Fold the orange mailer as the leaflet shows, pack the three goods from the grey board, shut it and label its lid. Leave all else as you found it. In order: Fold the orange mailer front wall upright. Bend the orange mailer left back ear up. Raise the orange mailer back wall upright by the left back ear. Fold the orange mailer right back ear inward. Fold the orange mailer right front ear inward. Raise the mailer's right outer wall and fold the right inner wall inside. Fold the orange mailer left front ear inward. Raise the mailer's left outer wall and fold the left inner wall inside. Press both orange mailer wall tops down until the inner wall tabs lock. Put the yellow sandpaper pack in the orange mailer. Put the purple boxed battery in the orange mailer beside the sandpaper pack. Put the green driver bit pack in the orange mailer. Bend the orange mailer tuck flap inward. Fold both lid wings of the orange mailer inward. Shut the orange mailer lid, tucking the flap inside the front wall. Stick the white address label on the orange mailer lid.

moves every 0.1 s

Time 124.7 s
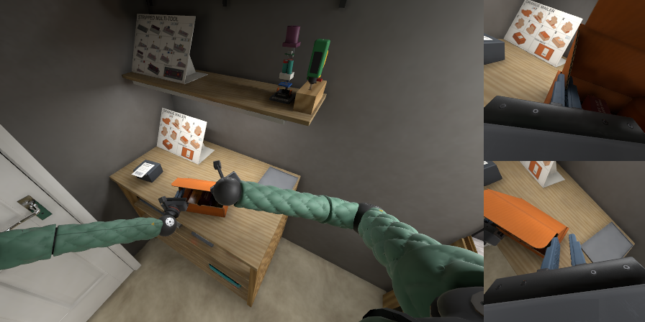C542 R482640382487565575580462547018e610637333 L423681405508503600599490493002e336607288

R484489509489489491540
R480494509488488491540
R476498509488488491528
R474500509488489491500
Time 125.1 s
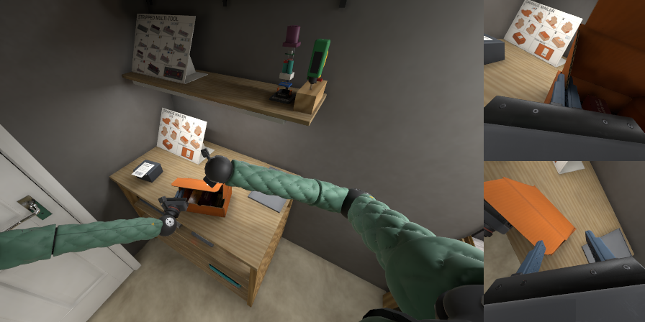C542 R473638386485579560564462566078e601630342 L423681405508503600599490493002e336607288

R473501509488489491500 L500500499499501501500
R473502509488488491500 L498500498500504506500
R474502509489488491500 L497500497501507510500e497490504
R474501509489489491500 L498500497500505508500
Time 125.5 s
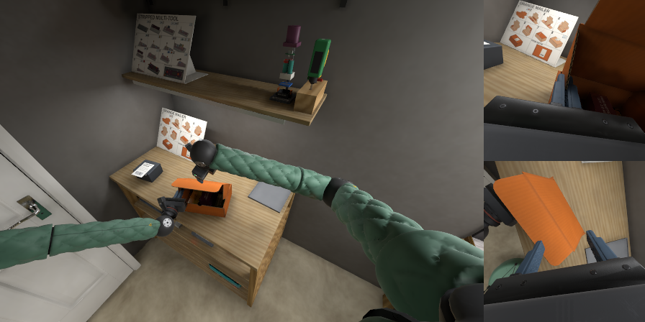C542 R462639390487589544548466581078e587625351 L423681405512502599599495488002e335604288

R473501508488489491500
R474503508488488491500
R476505507489488491500 L501499498499500501500
R478511505489489491500
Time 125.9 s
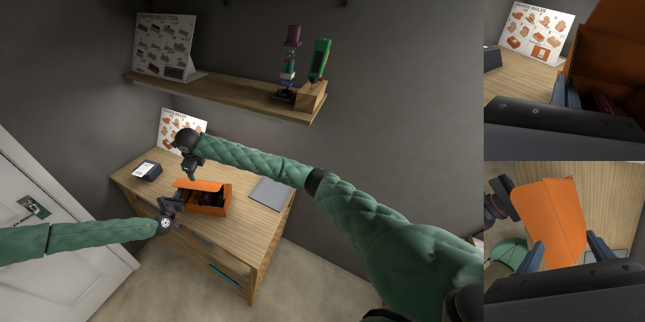C542 R449641395496597524527478594078e572619357 L422681404515503599599499485002e335603287

R481514503489489491500
R489510501493493494500
hold
hold
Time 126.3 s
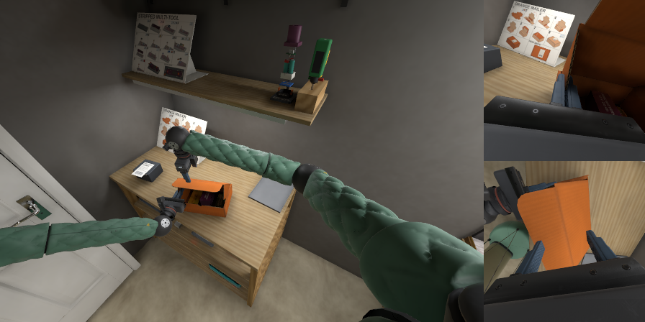C542 R444646396503599513515486598078e563617358 L423681404516503599599500484002e335603287

L502499499
hold
hold
R500499499
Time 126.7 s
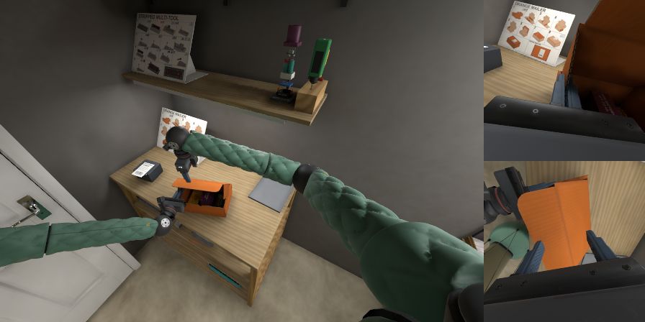C542 R444646396502599514515486598078e563617358 L423681404515503599599500485002e335603287

hold
R501499499
hold
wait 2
R501511496
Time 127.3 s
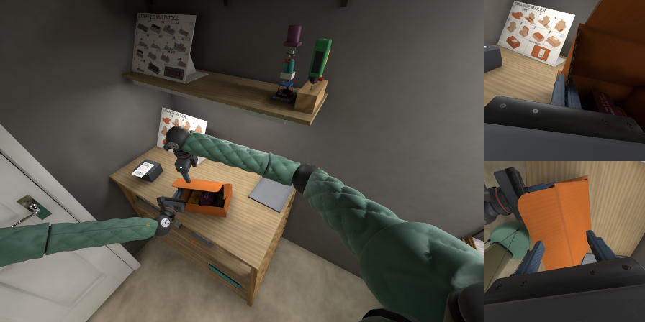C542 R444646396502599514515486598078e563617358 L423681404515503599599500485002e335603287

R501523494501501500500
R502525494502501500500e499508495
R501520495504501500500
R501518498505500500500
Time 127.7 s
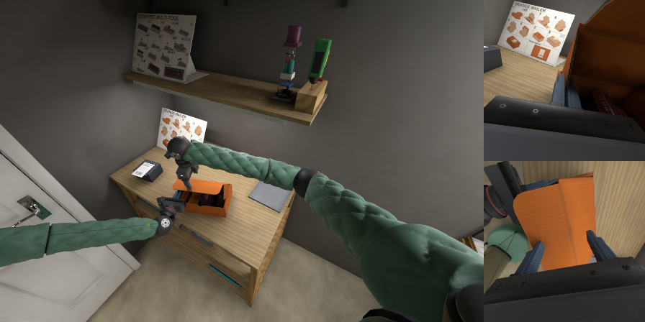C542 R444655394503599516516484597078e564621356 L423681404516503599599500484002e335603287

R502519500505500499500
R502517504505500499500
R503517507505500499500
R503516510506500499500
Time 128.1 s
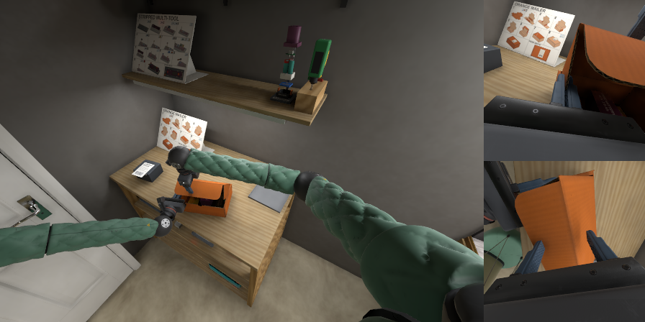C542 R444664395504597523516476596078e565623355 L423681405516503599599500484002e335603288

R504514512506500499488
R504513512
R504512511501500500476
R504509510
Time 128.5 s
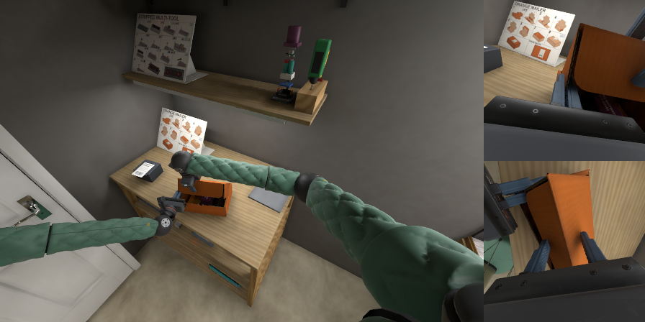C542 R444670400505596528516472595053e565624354 L423681405515503599599500485002e335603288

R504507509 L501498498500500500516
R503504506
hold
hold
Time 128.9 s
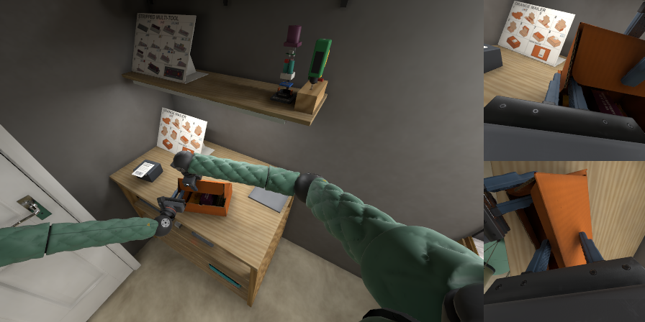C542 R445672402504596528516472595052e565624354 L423681404515503599599500485019e335603287

L501498497
L498498485
L495498472
L493497466e489497484
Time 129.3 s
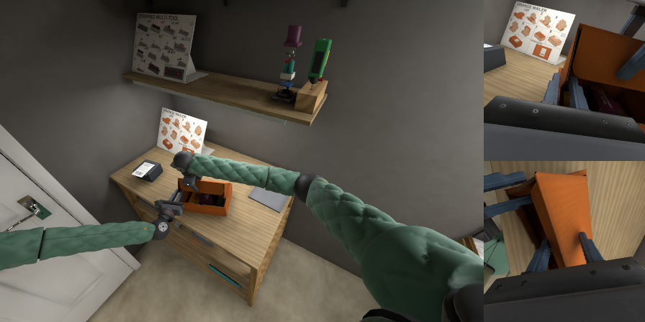C542 R445672402504596528516472595053e565624354 L421682398515504599599500485018e332603283

R501500498502500500500 L491496469500500501522e490495486
R501506495508500499500 L483495481501500508500e490491488
R500512492515500497500 L473494493502499515500e490487492
R500516491518500497500 L469494502502499518500e492487495
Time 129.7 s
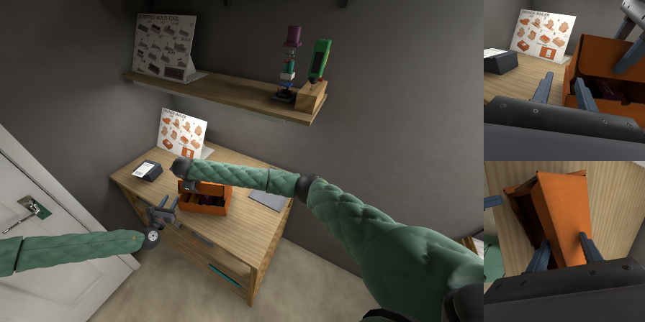C542 R445674402506593536515464592053e566625354 L415680390515504599599508485040e327598277

R500517491519500497500 L468496505502499519500e493487496
R500517492519500497500 L469497509502499519500e496489500
R500516493516500497506 L470499511501498519500e498491503
R500510492503500500500 L472500513501498519500e500493505
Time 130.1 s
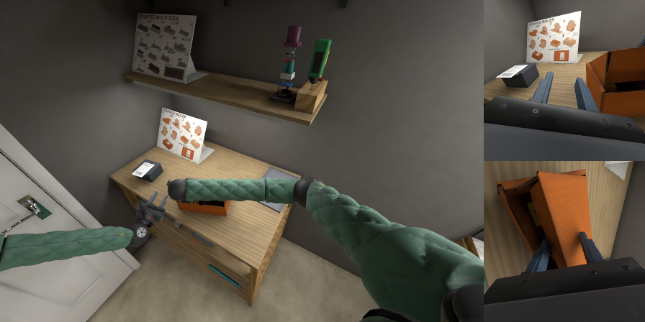C542 R444681399510579560513439578053e564628352 L401679393512505599592536487040e324592275

R500504491489500502510 L472500516502499519500e502496507
R500500492482500503500 L472501517502499519500e503496509
R500500492481500503509 L473501516501499518500e504497511
R500502491481500503500 L472501516501498518500e504497511
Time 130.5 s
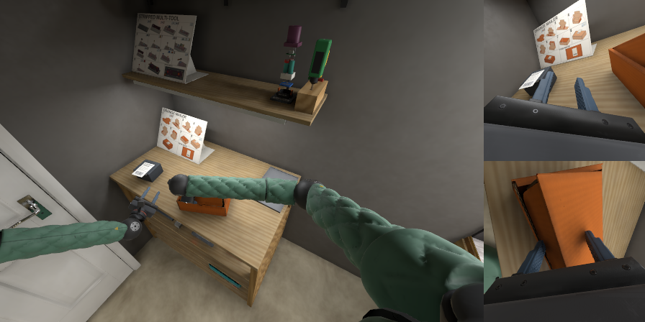C542 R444683395507589544515455588074e565629351 L386680401508505600577564490040e324589276

R500504489482500503511 L471502516502498519500e505499511
R499506488483500503500 L472501517502499519500e506500512
R499507489486500503500 L472501516501499518500e506500512
R500511491491500502500 L471502517502499519500e507500513
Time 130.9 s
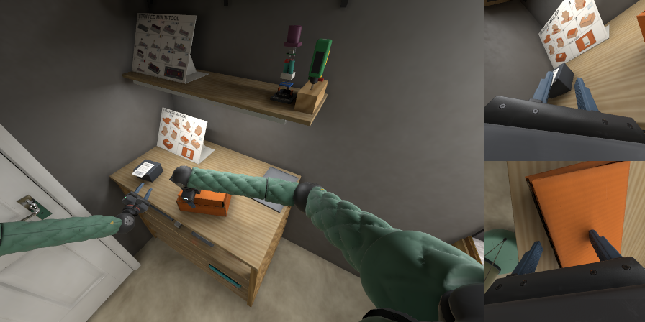C542 R443686391504598522516478596086e565632349 L373682409505504600556583494040e324587279

R500512494 L471501517502498519500e509503516
R501512497 L472501517502498519500e509502515
R501510498 L473501516501499519500e510504517
R501506498 L473501516501499518500
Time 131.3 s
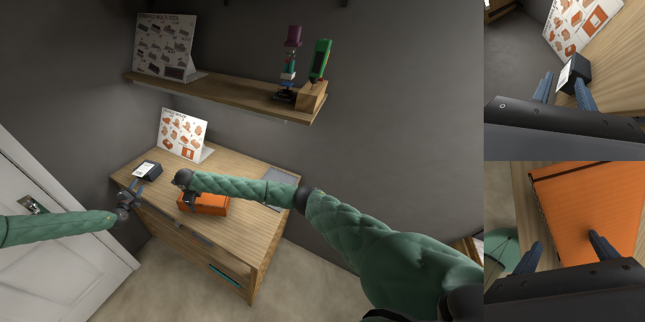C542 R443691390503598519516481597086e565634347 L361683417503502600530595497040e326587283

R501498499 L471501517502498518500
R501478499496500501500 L471502517502498519500
R501457499493500501500 L474501515501499518500
R501447499492500501500e493481514 L485499508501499510500e511505515
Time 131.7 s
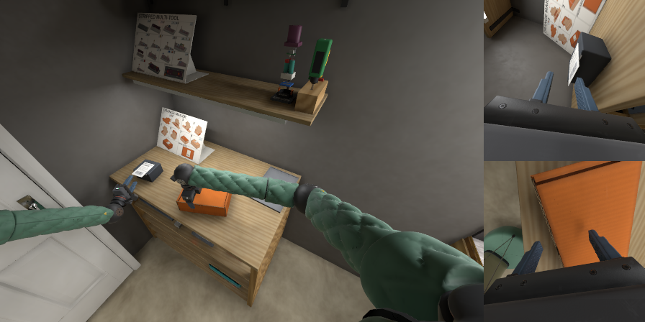C542 R443683390502599514516486598085e565632349 L348685424500500600503600500040e329588287

R501449499493500501500
R501468499495500501500
hold
L501498499
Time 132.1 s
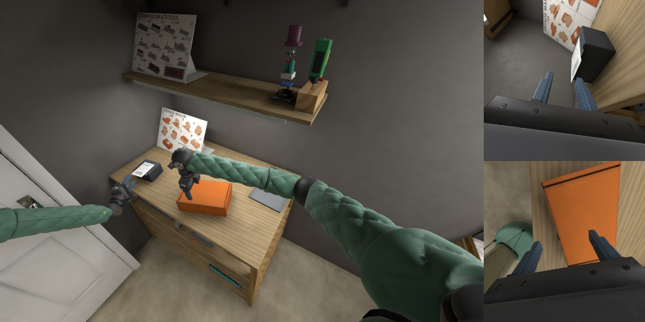C542 R443669390501600507516493598085e565627352 L347685425500499600500600501040e330588288

R501499499
L502500501500500501494
L503509511
L503517521500499500500
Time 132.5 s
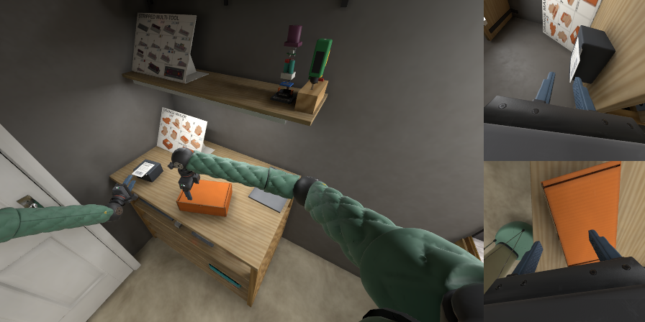C542 R443669390501600507517493598085e565627352 L347687427500499600500600501034e332589291

L503515524
L502507521
L501500518
L501498515e520510520
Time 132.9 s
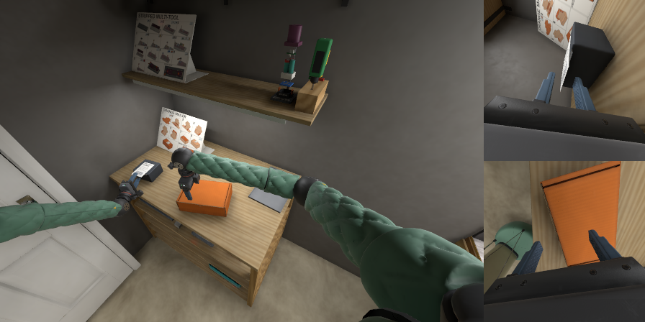C542 R443669389501600507517493598085e565627352 L347692436499499600500600501034e339596297

L501497508
hold
hold
L501498499500500500466
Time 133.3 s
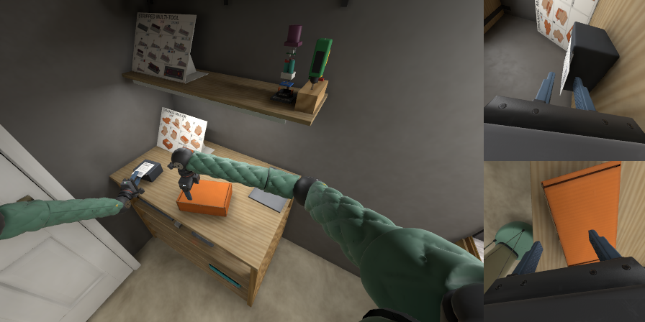C542 R443669389501600507517493598085e565627352 L347691439499500600500600500034e341595300

hold
hold
hold
hold
hold
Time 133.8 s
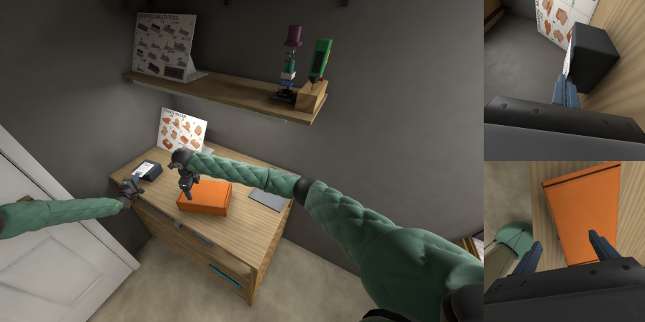C542 R443669389501600507517493598085e565627352 L347691440499499600500600501000e341596300

R520500513499500500460 L503475495
R538502527498500501460 L507455491
R546502532497500501460 L521458483499499500500e484477490
R545502530497499501460 L538474478499498500500e493488496
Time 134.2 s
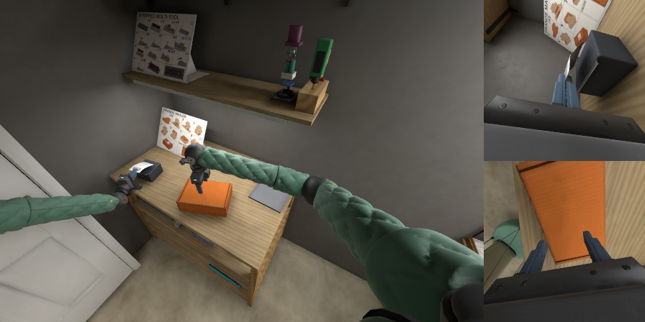C542 R456671398501600504516496599056e575626352 L351679436498500600500600500000e333586293

R546502532497500501460 L547486476500497501500e499499499
R541503529497500500460 L549496477500497501500e504506503
R526502520 L550499476499497500500e506508506
L550498477499498500500e507508507
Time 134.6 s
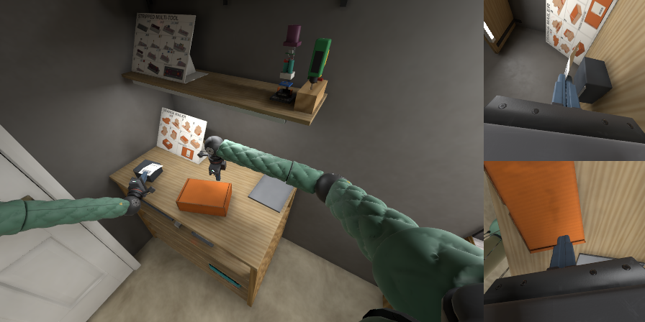C542 R471672411500600500516500599000e584623352 L371676426493502600500600498000e330585292

R500498499 L549498476500498500500e509510509
L549497476500497500500e511511511
L552497476499497500500e513512513
L551497477500497501500e514512514
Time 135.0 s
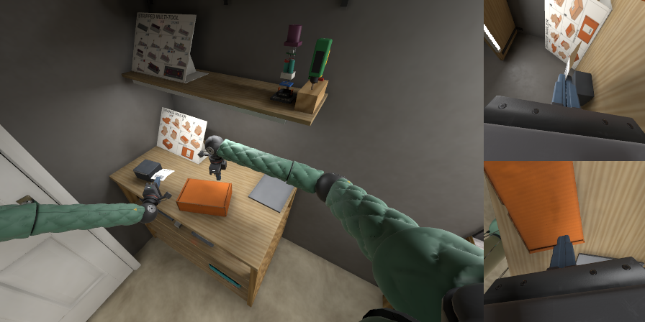C542 R471672411500600500516500599000e585623352 L390676417489503599500600497000e333588294

L550498477500498501500e515514514
L551499477499498500500e517516515
R500499499 L549498477499497500500e519517516
L549498476500497500500e521518517
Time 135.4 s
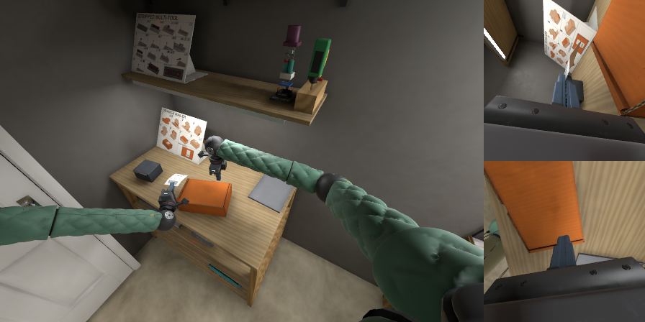C542 R471672411500600500516500599000e584623352 L414676406485504599499600496000e338594299

L550498477500497500500e523519518
L552498479499498501500e526520520
L553500482498498501500e528520521
L555500485498499501500e532520522
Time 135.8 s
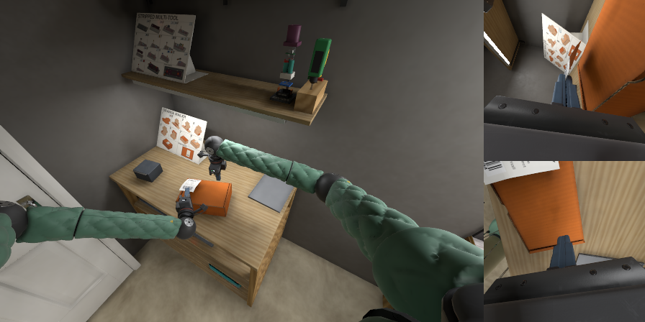C542 R471672411500600500516500599000e584623352 L433675398482506598499600494000e348601306

L554501488497500500500e533518522
L551502490497500500500e533517521
L532501495
L511499498
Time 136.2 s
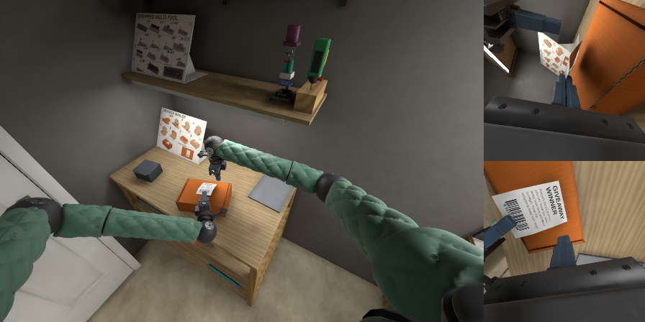C542 R471672411500600500516500599000e583623352 L454677393481509598499600490000e359608313

hold
hold
hold
hold
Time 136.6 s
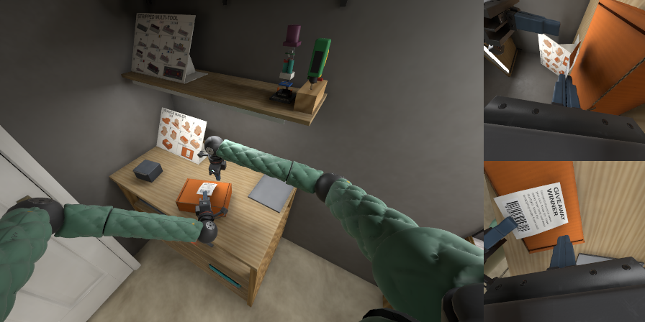C542 R471672411500600500516500599000e583623352 L455677393481509598499600490000e360608313

R484508503 L501509501
R469519506 L501519501500499500500
R468529505500499500500 L499518500
R479533503 L499510500
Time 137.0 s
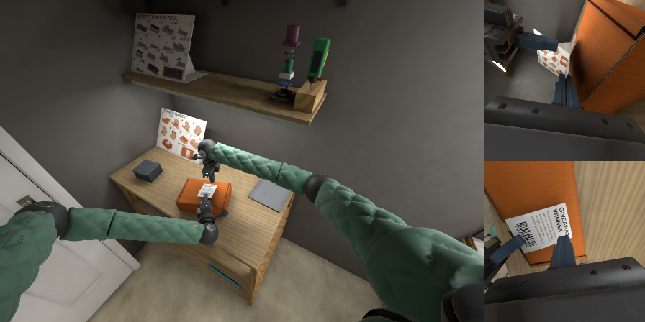C542 R460680413500600500515500599000e572625353 L455683393480509598499600490000e362612313

R491525500 L501504499e505500504
R498514498 Le504499504
R502508499
R502507499 L502498499500500501514
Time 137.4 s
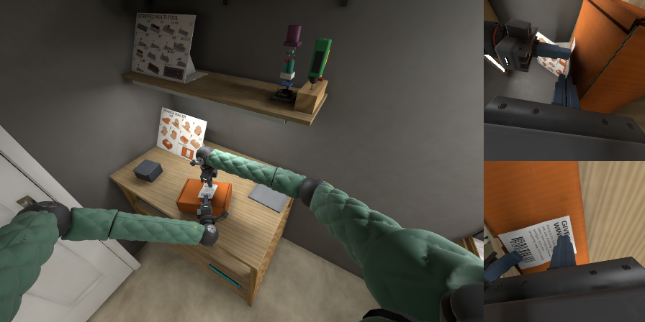C542 R458688413500600500515500599000e569628351 L455684393480509598499600490000e363612313

R501503499
hold
hold
hold
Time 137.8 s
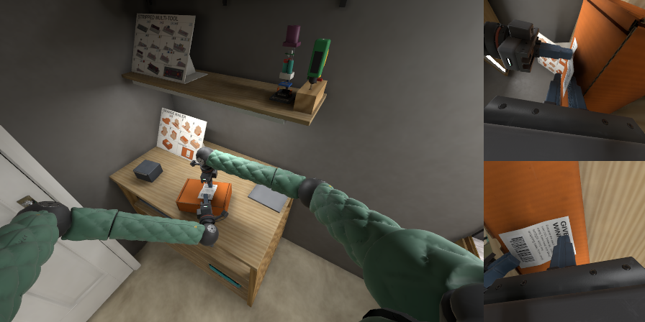C542 R458689414500600500515500599000e568628351 L455684394480509598498599490014e362612314

R501503499
L501498496
L504494478
R501502499 L507487461e493502493
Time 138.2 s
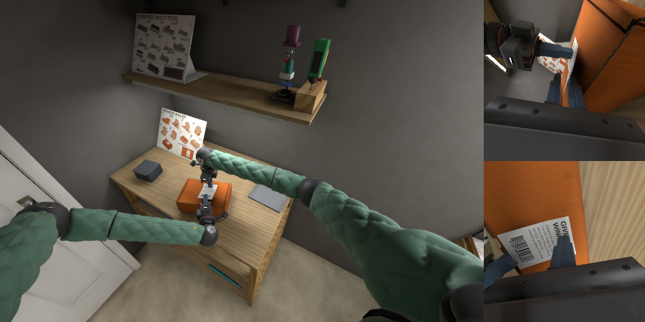C542 R458689414500600500515500599000e568628351 L455683390480509598498599490014e361613312

R501496498 L502472462e487492494
R500491495 L494457474500500500540e480481494
R498493485 L490451480500500500540e476475493
R498499477 L489453483500500500540e478475493
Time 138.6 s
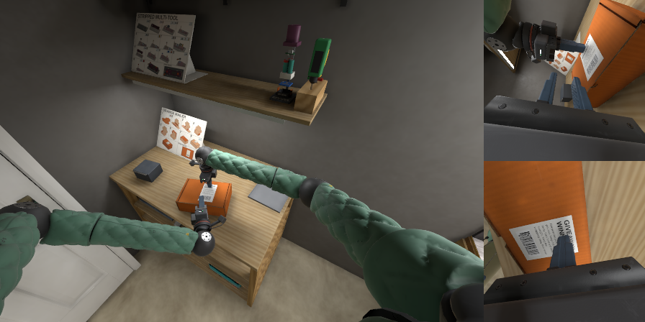C542 R457687411500600500515500599000e570628351 L453668377480510598498599489039e353606309

R500505483 L494471490501500500521
R501507494 L499488496
R501505499
R501502499
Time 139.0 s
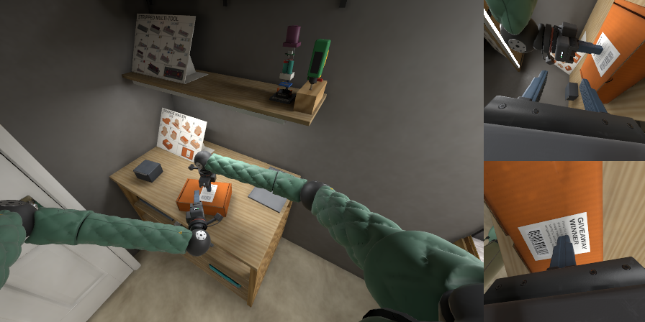C542 R457689407500600500515500599000e570630350 L452661375480510598499599490060e350602308

R501496498
R500491495
R499493485
R498499477
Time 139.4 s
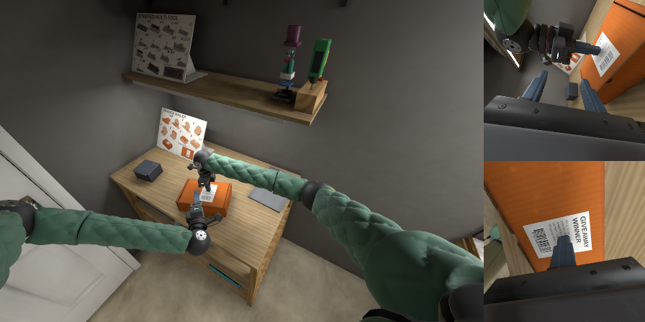C542 R457688404500600500515500599000e571630349 L452661375480510598499599490060e350602307

R499505482e498504498
R500507493
R501505499
R501502500
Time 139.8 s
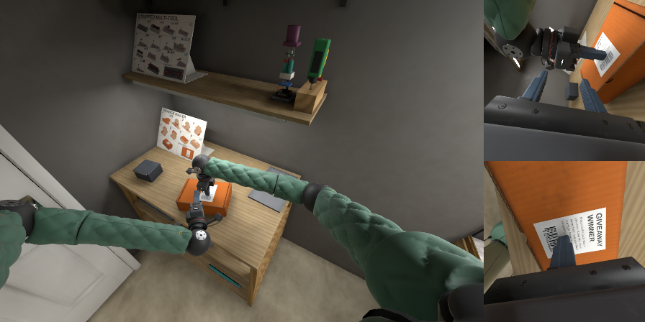C542 R456689400500600500515500599000e572631349 L451661375480509598499600490060e350602308

R501496499
R500490495
R498492485 L501498499
R498500477
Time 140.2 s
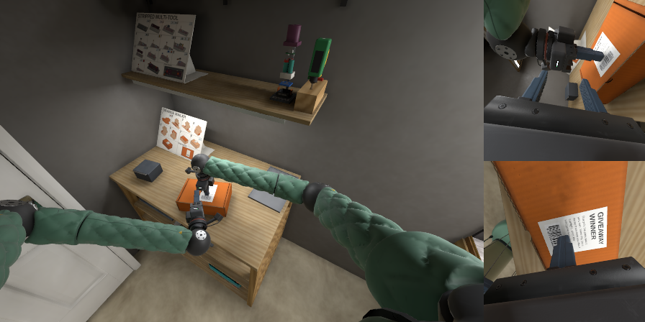C542 R456687398500600500515500599000e573631348 L452661375480510598499599490060e350602307

R500506483
R501507494
R501505499
hold
